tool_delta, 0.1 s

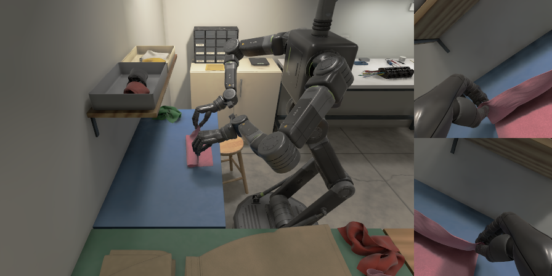R -50 660 1117, -39 87 -30, -90 -43 -6, 0, tips 15 40 125, 22 52 126, 5 49 126, -13 47 121, -28 49 109. L -36 659 909, -43 90 2, 90 43 5, 0, tips 14 -43 122, 22 -54 125, 4 -54 125, -13 -50 121, -28 -52 109. Base. Camera 1538, 0 55 84, 100 0 0

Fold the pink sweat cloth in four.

R498478507494501499500t502519493i499490496m500495498r500500500l500500500 L501523506506500500500t501492497i499507498m500501499l500500500 B500500500
